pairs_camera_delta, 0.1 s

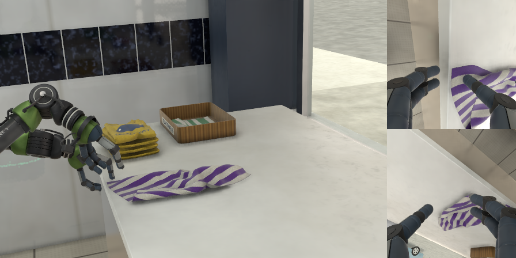R -226 97 1321, 47 80 39, -76 14 63, 60, tips 0 -39 146, 12 38 146, -12 38 146. L -290 168 1597, 55 73 40, 79 -61 2, 37, tips 0 27 146, 12 -27 147, -12 -26 146. Base. Camera 644, -5 -95 -30

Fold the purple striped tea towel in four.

R: position x=+0 y=+0 z=+0 grip=+1 thumb thumb_x=+0 thumb_y=+0 thumb_z=+0 index index_x=+0 index_y=+0 index_z=+0 middle middle_x=+0 middle_y=+0 middle_z=+0 | L: position x=+5 y=+4 z=+2 rotation rx=-0.3 ry=+0.6 rz=-2.5 grip=+5 thumb thumb_x=+0 thumb_y=+3 thumb_z=+0 index index_x=+0 index_y=-2 index_z=+0 middle middle_x=+0 middle_y=-3 middle_z=+0
